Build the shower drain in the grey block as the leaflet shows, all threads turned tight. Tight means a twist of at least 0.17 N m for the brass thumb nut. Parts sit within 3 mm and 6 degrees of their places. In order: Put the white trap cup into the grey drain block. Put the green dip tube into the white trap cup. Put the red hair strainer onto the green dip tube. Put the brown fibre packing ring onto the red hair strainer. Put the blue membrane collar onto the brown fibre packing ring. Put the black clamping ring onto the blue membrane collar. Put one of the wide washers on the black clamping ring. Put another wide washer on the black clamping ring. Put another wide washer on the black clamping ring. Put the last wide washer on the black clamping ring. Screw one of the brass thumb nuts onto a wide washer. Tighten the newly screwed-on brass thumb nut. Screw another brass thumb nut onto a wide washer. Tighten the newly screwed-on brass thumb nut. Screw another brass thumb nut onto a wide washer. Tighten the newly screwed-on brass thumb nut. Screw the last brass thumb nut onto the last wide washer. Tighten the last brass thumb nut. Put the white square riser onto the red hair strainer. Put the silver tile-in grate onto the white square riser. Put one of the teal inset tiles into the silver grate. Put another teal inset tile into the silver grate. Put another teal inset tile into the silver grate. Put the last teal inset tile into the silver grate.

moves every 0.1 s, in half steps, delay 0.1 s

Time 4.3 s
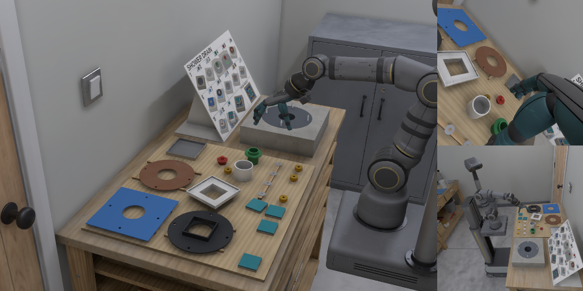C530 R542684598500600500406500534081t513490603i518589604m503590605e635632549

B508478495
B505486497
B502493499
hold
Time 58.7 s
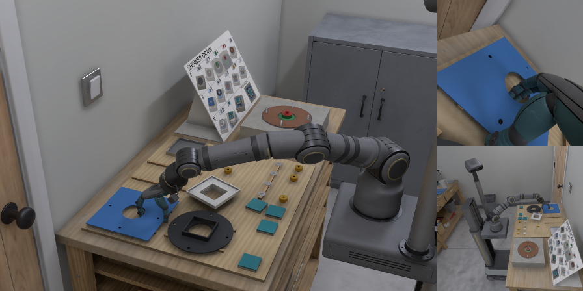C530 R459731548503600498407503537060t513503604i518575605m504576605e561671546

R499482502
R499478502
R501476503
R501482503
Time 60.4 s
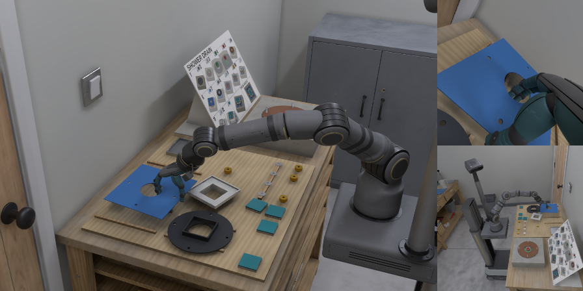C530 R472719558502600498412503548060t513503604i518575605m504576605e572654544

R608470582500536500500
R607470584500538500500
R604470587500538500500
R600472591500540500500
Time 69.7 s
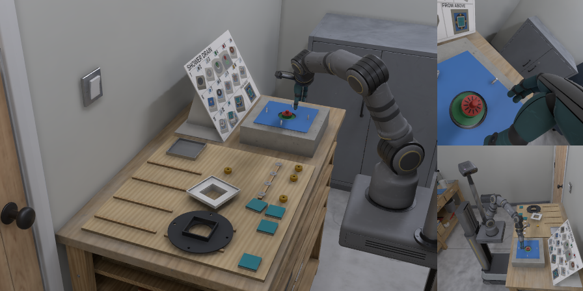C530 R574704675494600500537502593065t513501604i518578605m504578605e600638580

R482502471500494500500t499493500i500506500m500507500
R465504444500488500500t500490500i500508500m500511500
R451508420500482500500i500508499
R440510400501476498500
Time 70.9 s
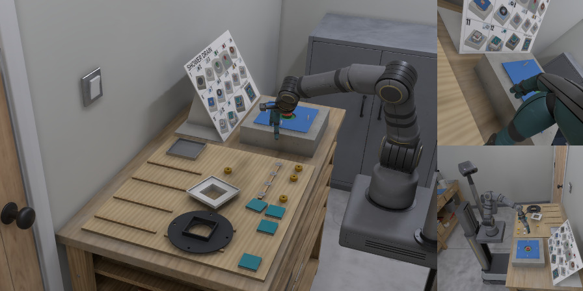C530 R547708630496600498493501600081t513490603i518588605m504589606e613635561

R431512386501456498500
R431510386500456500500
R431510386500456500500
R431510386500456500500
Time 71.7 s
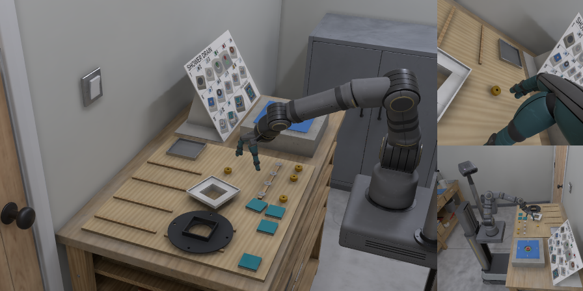C530 R524712589499600499444500583081t513490603i518588605m504589606e613637554

R431510386500458500500
R431510386500460500500
R432512388500460500500
R433512387500462500500
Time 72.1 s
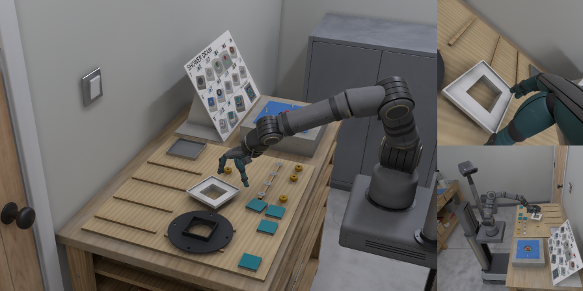C530 R512714569500600500425500566081t513490603i518588605m504589606e609641550

R432512388500464500500
R431512386499466502500
R432512388499470502500
R437514397499474502500
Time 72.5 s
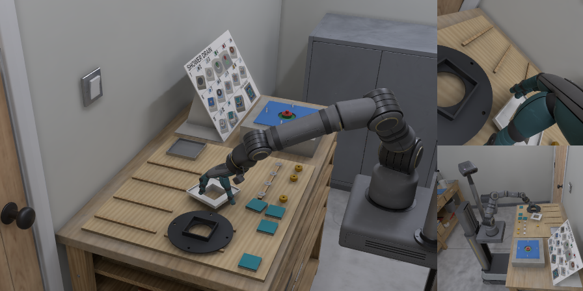C530 R501717549500600500413500549081t513490604i518588605m504589606e601647546

R445518409500478500500
R461522438500484500500
R476524464
R489516485
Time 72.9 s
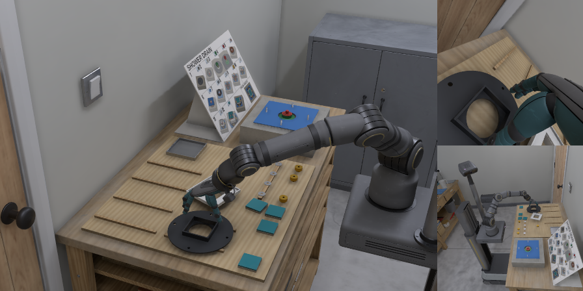C530 R492720534500600501407500538081t513490604i518588605m504589606e593656543

hold
hold
hold
R501506503
R503514503
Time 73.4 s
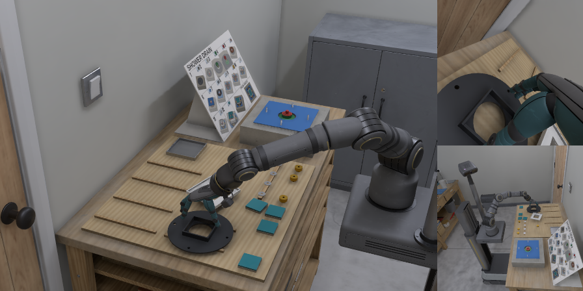C530 R491722532500600501407500537081t513490604i518588605m504589606e592658542

R503524503
R502530505497500501500
R502530505
R503524503
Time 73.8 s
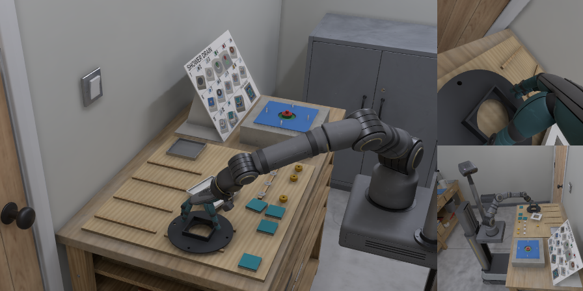C530 R492725533500600500407500537081t513490604i518588605m504589606e592659542

R501514503
hold
hold
hold
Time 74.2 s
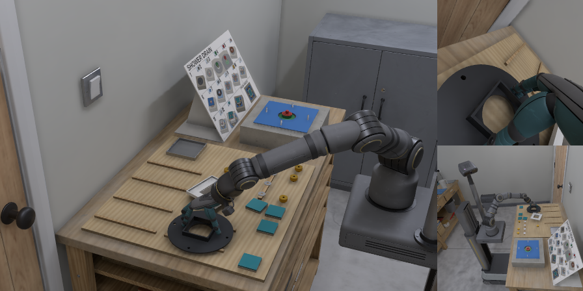C530 R492729533500600499407500537081t513490604i518588605m504589606e591659541

Rt500504501i500497501m500498500
Rt500506501i500495501m500496500
Rm500496500
Ri500497500m500496500
Rt500500501i500502500m500496500
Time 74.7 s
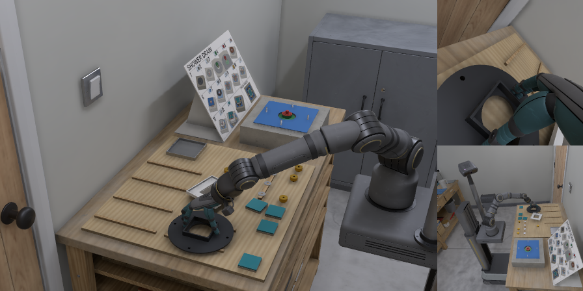C530 R492729533500600499407500537079t513494604i518585606m504586605e591659541

Rt500497500m500496500
Ri500502500m500495500
Rt500506501i500494501m500498500
Rt500525503i500483503m500493500
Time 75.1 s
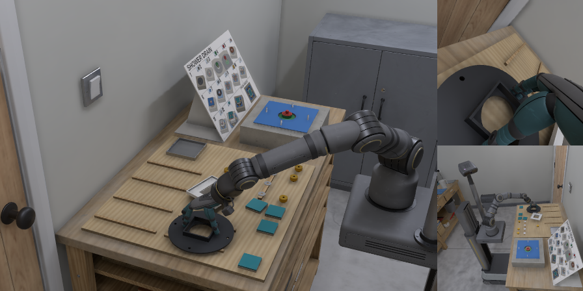C530 R492729533500600499407500537078t513493604i518586605m504582605e591659541

Rt501542499i499472501m500488499
Rt502545497i499472500m500484499
Rt502544495i499470498m500483498
hold
hold
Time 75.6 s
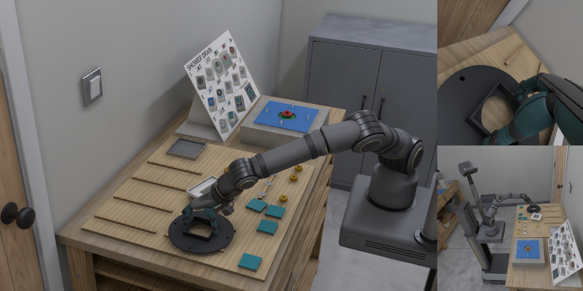C530 R492729533500600499407500537069t513499606i517580606m503580605e591659541

hold
R502494501
R502488501
R501478503
R499470502500502500500
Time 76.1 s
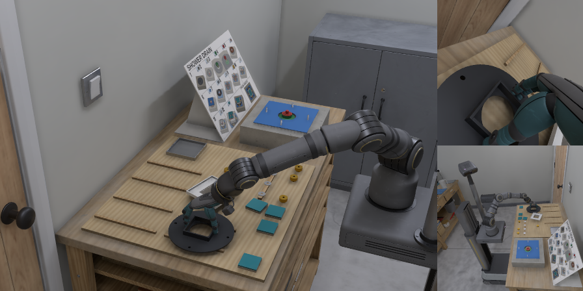C530 R492728533500600499407500537069t513499606i517580606m503580605e591659541

R499456502500504500500
R502444505500506500500
R508436517500508500500
R516434533500512500500
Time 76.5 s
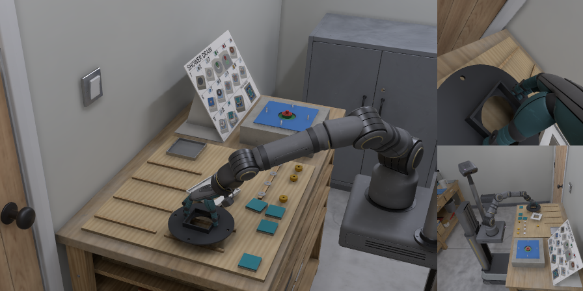C530 R492720533500600500408500539069t513499606i517580606m503580605e592657542

R528444558500516500500
R540456578500522500500
R552472598500526500500
R559482612500530500500e545458517
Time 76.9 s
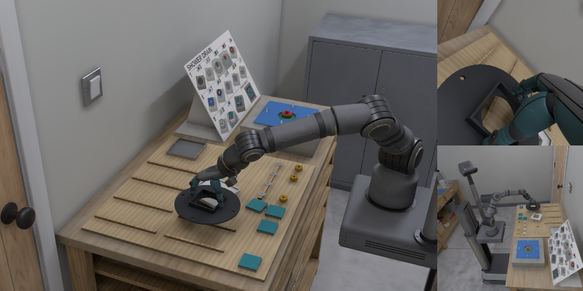C530 R497711543499600500413500549069t513499606i517580606m503580605e597651545

R562490620501532498500e543462516
R563492623501536498500
R562494624501538498500
R562494624500540500500
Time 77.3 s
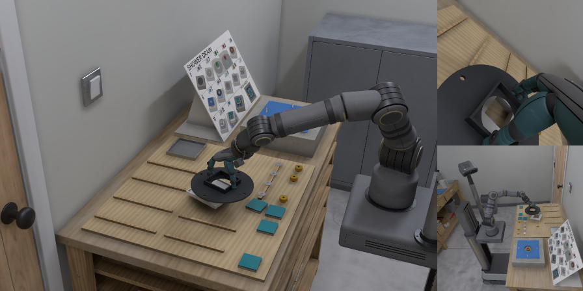C530 R507709563499600500424500565069t513499606i517580606m503580605e605643548

R563494623500540500500
R563494623500540500500
R563494623501542498500
R563494623501542498500
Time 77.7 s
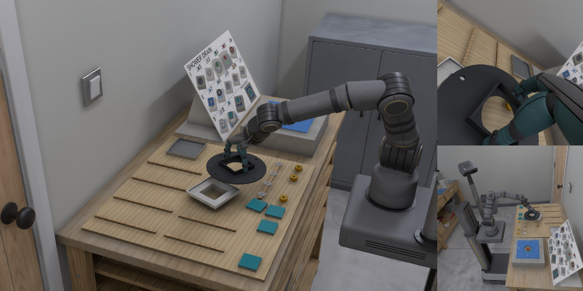C530 R518709585499600499441500581069t513499606i517580606m503580605e609639553

R563494623501544498500
R563494623500544500500
R563494623500544500500
R563494623500542500500t501542495i500471499m500483499
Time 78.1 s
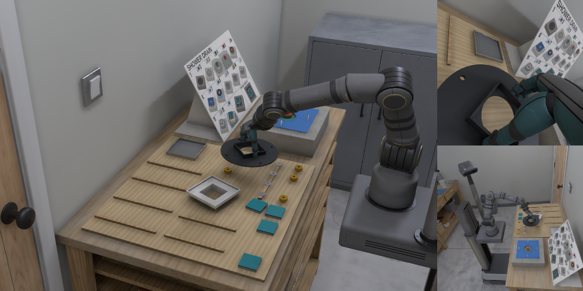C530 R528708606499600499464500593069t513499606i517580606m503580605e611637556

R563494623500542500500
R563494623500542500500
R563494623501542498500
R561494622501540498500
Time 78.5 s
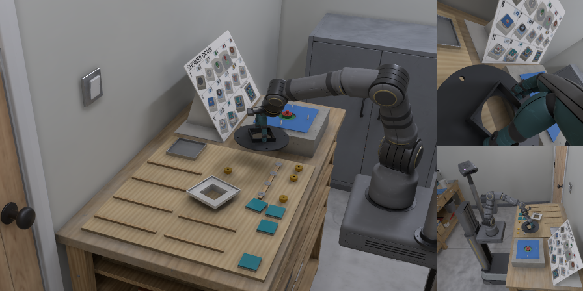C530 R539707627499600499489501599069t512499605i518580606m503580605e608637560

R561494622503538499500
R563494623502536501500
R563494623502534501500
R563494623500534500500
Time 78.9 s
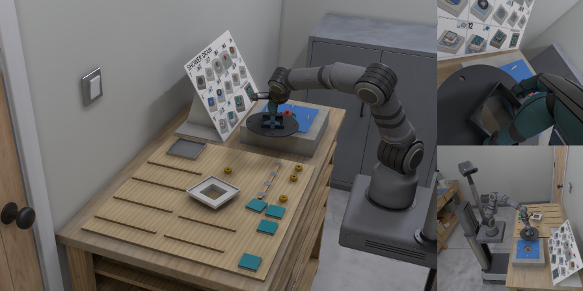C530 R550706648499600500512500599069t512499605i518580606m503580605e602638566

R562494620500532500500
R560496615500528500500t503542496
R553500601502522501500
R544506584502518501500
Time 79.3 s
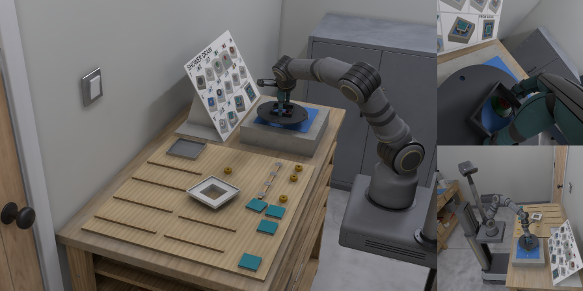C530 R559706666499600500529501596069t512499605i518580606m503580605e594641576

R529512558
R518518534500506500500
hold
R502506505
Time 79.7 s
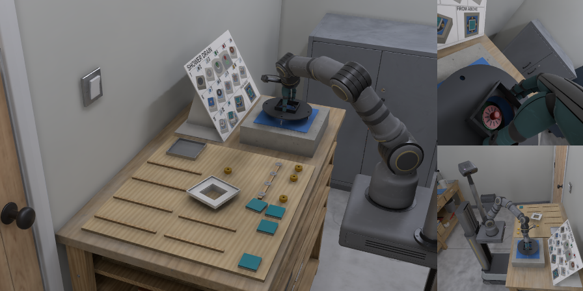C530 R565707678499600500536500593069t513499605i518580606m503580605e591644583

hold
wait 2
R500502500501500498500
R499504502500502496500
R499506502
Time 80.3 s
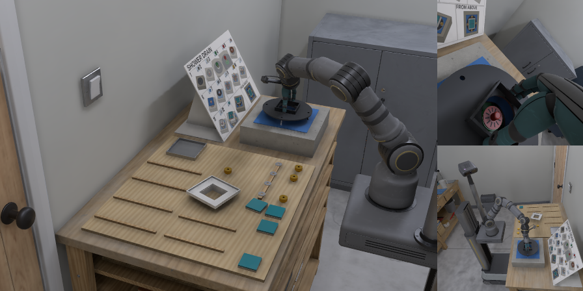C530 R565709679500600500537500593069t513499605i518580606m503580605e590645584

R499506502
R500504500
R500504500
R500506500
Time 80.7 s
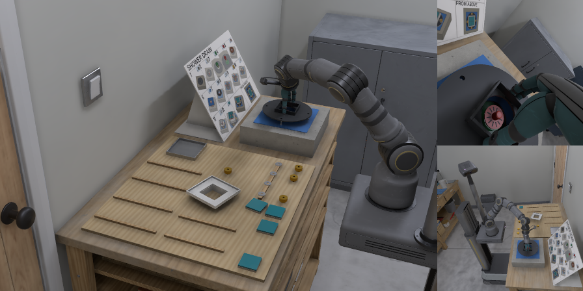C530 R565710679501600500537500593069t513499605i518580606m503580605e589646584

R500506500
hold
hold
hold
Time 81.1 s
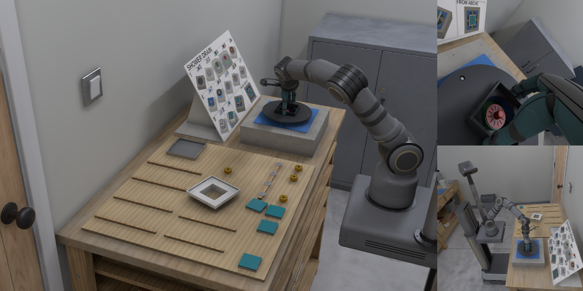C530 R565711679501600500537500593069t513499605i518580606m503580605e589646584

R501506503
R501512503t504542496i499471499
R502516501
R500516500
R500512500
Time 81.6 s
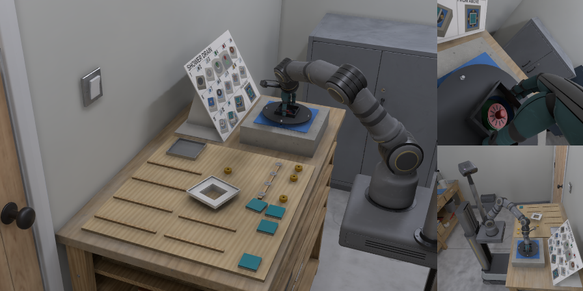C530 R565713679501600500537500593069t513499605i518579606m503580605e588647584

R499508502
R499504502
hold
hold
